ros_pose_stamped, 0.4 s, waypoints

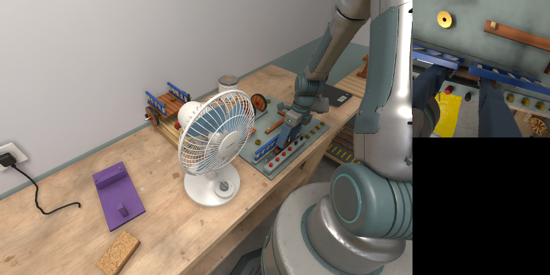R 288 -348 48, 0 1 -100, -16 -99 -1, 66. Base. Camera 135 322 658, 49 -52 -70, -75 -66 -4
pose: {position: {x: 0.2875, y: -0.3477, z: 0.0483}, orientation: {x: -0.997, y: 0.078, z: 0.001, w: 0.003}}
gripper: {position: 0.0656}
base: {forward: 0.0000, left: 0.0000, turn_left: 0.000}

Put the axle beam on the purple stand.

pose: {position: {x: 0.2874, y: -0.3479, z: 0.0454}, orientation: {x: -0.997, y: 0.078, z: 0.001, w: 0.003}}
gripper: {position: 0.0516}
base: {forward: -0.0001, left: 0.0001, turn_left: 0.001}
